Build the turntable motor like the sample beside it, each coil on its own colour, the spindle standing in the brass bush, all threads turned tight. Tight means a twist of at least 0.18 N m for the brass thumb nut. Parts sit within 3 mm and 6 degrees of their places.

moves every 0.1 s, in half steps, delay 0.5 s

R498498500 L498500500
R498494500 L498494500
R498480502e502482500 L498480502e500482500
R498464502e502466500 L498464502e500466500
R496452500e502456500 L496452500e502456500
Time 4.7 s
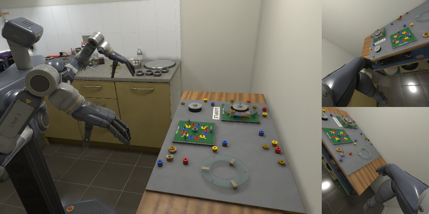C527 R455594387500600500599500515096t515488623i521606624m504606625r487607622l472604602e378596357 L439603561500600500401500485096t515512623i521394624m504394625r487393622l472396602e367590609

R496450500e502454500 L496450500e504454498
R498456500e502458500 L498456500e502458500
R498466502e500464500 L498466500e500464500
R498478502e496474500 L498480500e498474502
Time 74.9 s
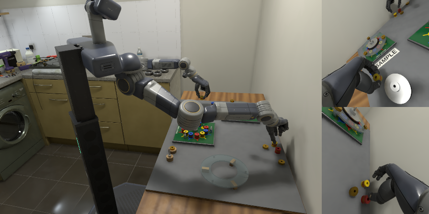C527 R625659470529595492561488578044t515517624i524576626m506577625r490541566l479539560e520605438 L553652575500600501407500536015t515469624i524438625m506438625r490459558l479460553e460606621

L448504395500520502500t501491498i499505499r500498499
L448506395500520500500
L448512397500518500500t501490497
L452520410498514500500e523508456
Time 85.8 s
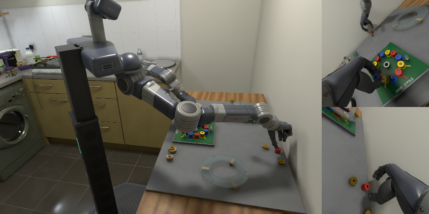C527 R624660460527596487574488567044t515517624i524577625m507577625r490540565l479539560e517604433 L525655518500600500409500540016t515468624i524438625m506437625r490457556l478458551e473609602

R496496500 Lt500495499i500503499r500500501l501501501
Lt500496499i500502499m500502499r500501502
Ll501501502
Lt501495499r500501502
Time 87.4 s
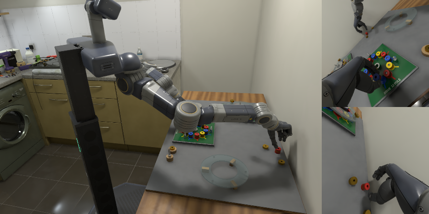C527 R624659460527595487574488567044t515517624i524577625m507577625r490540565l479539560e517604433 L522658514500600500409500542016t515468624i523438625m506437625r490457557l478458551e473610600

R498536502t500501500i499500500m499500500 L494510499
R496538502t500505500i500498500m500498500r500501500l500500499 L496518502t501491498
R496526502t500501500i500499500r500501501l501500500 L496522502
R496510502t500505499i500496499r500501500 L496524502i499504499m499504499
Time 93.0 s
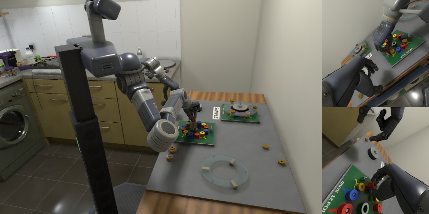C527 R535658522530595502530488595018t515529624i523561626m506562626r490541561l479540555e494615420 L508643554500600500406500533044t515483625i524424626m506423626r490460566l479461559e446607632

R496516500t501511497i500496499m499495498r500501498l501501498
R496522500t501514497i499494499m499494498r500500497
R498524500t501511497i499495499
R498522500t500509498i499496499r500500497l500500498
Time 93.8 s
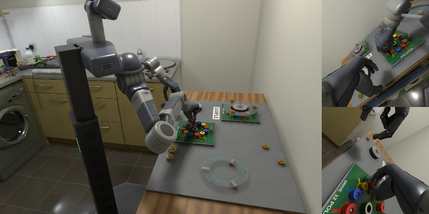C527 R534661522530595503530488595016t515530624i524561625m506562625r490541562l479540556e492617420 L508643554500600500406500533044t515483625i524424626m506423626r490460566l479461559e446607632

Rt500503499i500499499m500497499
R498502500500498500500t500501500m500499500r501500500
Rt500499500i500501500m500501500
R498500498500496500500t500498500i500503500m500502500
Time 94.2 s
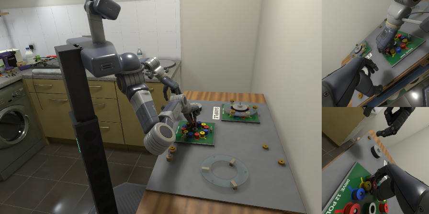C527 R534664522530595503530488595017t515530624i524561626m506562626r490541559l479540553e491619421 L508643554500600500406500533044t515483625i524424626m506423626r490460566l479461559e446607632

R498496498500494500500t500497500i500504501m500504500
R498478500t500496500i500505500m500505500
R499460494t500489500i500513500m500512500r499499503l500499502
R511454463500500504500t500486500i500517500m500515500r500498503l501498503
R523458428501500508500m500512499r500498503
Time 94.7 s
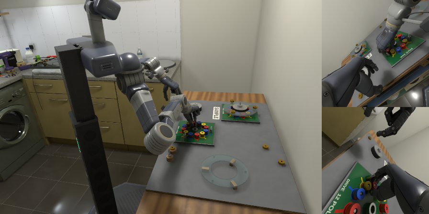C527 R534665522530595503528488595020t515528624i524562625m506564626r491541559l479540553e492617420 L508643554500600500406500533044t515483625i524424626m506423626r490460566l479461559e446607632

R529470407501498510500r500500502l500499502e460388451
R535482397501498510500r499500502l500500502e444424463
R537490394503498512500e437470474
R535494393503498512500r500500502l500500502
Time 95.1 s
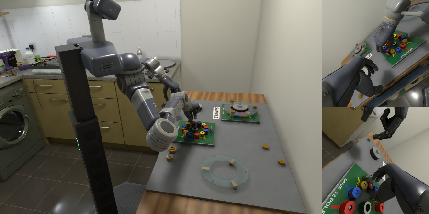C527 R535659520529596504527488596036t515521624i524571626m506572626r491541560l479540554e493614419 L508643554500600500406500533044t515483625i524424626m506423626r490460566l479461559e446607632

R535498393503496512500r500500502e457520493
R535502393503496512500e480498496
R535506393503496512500r500501501l500501501e498488498
R535508393501496512500r500501501e508498501
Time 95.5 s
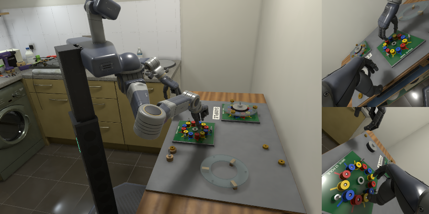C527 R543653496521598505527490596054t515512624i524582626m506581625r490539563l479538557e481593408 L508643554500600500406500533044t515483625i524424626m506423626r490460566l479461559e446607632

R535512397501496510500e518508504
R532516403501498510500e527512507
R523516424499498508500e527508507
R516512450499498506500e523504507
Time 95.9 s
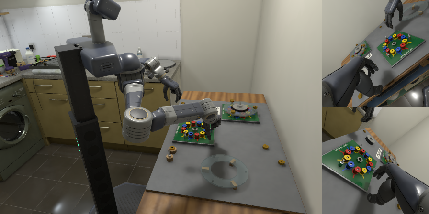C527 R551654472511599507526490596055t515512624i524582626m506581625r490540565l478538559e475593407 L508643554500600500406500533044t515483625i524424626m506423626r490460566l479461559e446607632

R507506473e516502504
hold
hold
hold
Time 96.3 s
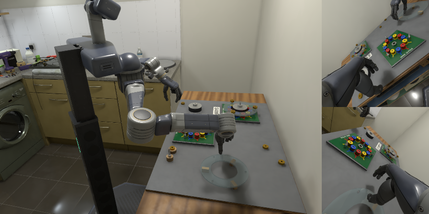C527 R558657451504600509524490597055t515512624i524582626m506581625r490540566l478539560e479596408 L508643554500600500406500533044t515483625i524424626m506423626r490460566l479461559e446607632

hold
R498516500 L507502523500496500500
R498532502 L520504549500490500500
R498536504 L531512574500482500500
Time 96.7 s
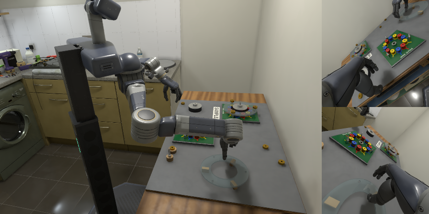C527 R559658448502600509524491597055t515512624i524582626m506581625r490540566l478539560e481596409 L508643554500600500406500533044t515483625i524424626m506423626r490460566l479461559e446607632

R498530502 L539522595500478500500e460504517
R498518502 L544534606500476498500e460504515
L544540606502476498500
L540548600500476500500
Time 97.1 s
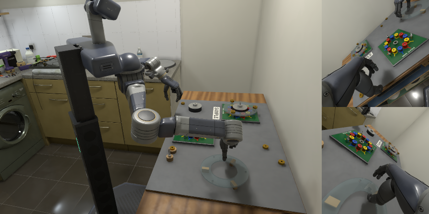C527 R559662448502600509524491597055t515512624i524582626m506581625r490540566l478539560e481598409 L510643559500600500405500530044t515483625i524424626m506423626r490460566l479461559e444607633

L538554589500478500500
L526548566502484498500
L515536542502490498500
L506520519
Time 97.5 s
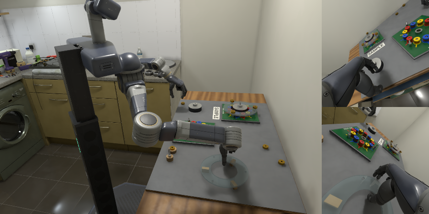C527 R559667448502600509524491597055t515512624i524582626m506581625r490540566l478539560e481601410 L519649578500600500401500515044t515483625i524424626m506423626r490460566l479461559e437608636

hold
L498498500
hold
hold
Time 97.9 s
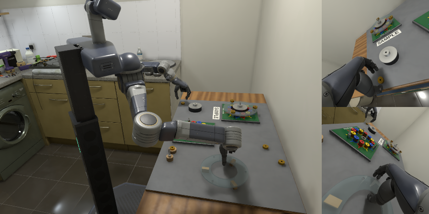C527 R559667448502600509524491597055t515512624i524582626m506581625r490540566l478539560e481601410 L527661596500600500400500500044t515483625i524424626m506423626r490460566l479461559e432614636

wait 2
Rt500509500i500492500m500492500
Rt500512500i500488500m500488500
Rt500512500i500488500m500488500
Rt500510500m500490500
Rt501506499i499496499m500498499
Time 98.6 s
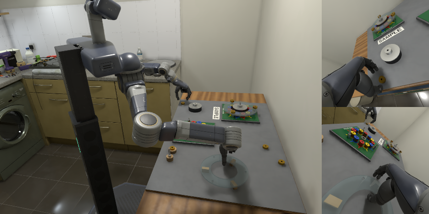C527 R559667448502600509524491597055t515512624i524582626m506581625r490540566l478539560e481601410 L527662597500600501400500500044t515483625i524424626m506423626r490460566l479461559e432614636

Rt502522494i499489497m500491496r500500498l501500498
Rt504536487i498482494m500485493r500500497
Rt504540484i498480493m499482492l501500497
Rt504540484i497477493m499480492r500500497
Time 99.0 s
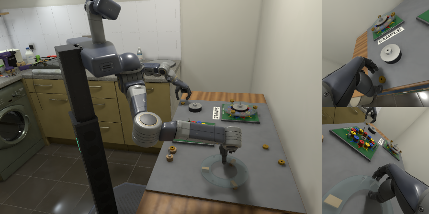C527 R559666448502600509524491597036t515520625i524571626m506571626r490540566l478539560e481601410 L527662597500600501400500500044t515483625i524424626m506423626r490460566l479461559e432614636

Rr500500497l501500497
R498490502r500500497
R497476506r500500497l500500498
R492462519r500500497l500500498e497476494
R487452539e493466491
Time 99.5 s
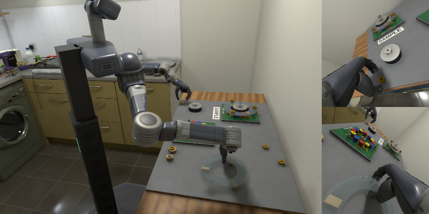C527 R559667448502600508524491597033t515522624i524571625m506571625r490540563l479539557e481601410 L527662597500600501400500500044t515483625i524424626m506423626r490460566l479461559e432614636

R483452558498502500500i498478493r500501498l500501498 Le502494502
R479460574
R476470584t505538485i497479494m499481493
R475476588i497480494m499482493r499501499l500501499e512484501
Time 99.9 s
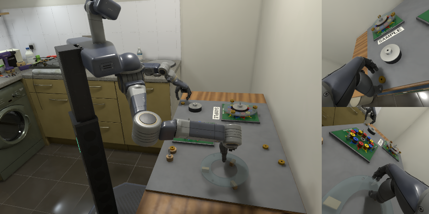C527 R559662450502600509524491597033t514522625i524570626m506570625r490540559l479539554e481598409 L527662597500600501400500500044t515483625i524424626m506423626r490460566l479461559e432615636

R475482590e524480505
R475488590t504537486i498480494m500483494r499501499l500501499e531480508
R475490590r500501499
R473492589498500500500t504536486
